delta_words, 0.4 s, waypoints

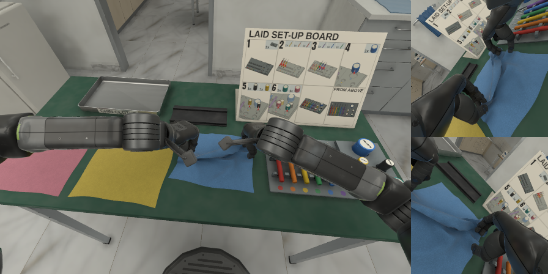R 132 486 335, 5 100 3, -5 -3 100, 27, tips 15 27 124, 23 68 126, 6 68 125, -10 40 66, -21 39 60. L -51 474 322, 1 100 5, -58 4 -81, 0, tips 18 -30 123, 22 -43 123, 5 -41 122, -10 -43 56, -22 -42 51. Base. Head 6 49. Camera 516, 0 78 62, 100 0 0

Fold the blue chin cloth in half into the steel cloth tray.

R right 1 down 12 away 2 tipaway 0 open 4t500498500i500500499m500501500r500500500l500500500 L right 0t501469487i496513493m498510493r500500500l500500500 B500500500 E501500
